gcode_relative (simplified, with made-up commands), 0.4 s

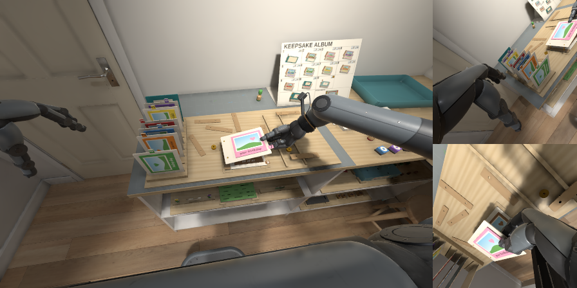R 487 -244 100, 1 97 -24, 7 -24 -97, 0, tips 17 40 123, 24 56 124, 6 55 124, -14 43 56. L 372 294 307, 0 1 -100, -94 34 0, 96, tips 17 13 122, 29 -106 123, 6 -107 125, -18 -107 121. Base. Head -8 52. Camera 124 -10 573, 61 -9 -79, -14 -99 0

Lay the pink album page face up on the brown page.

T1 G91 G1 X0.0 Y0.3 Z-8.2
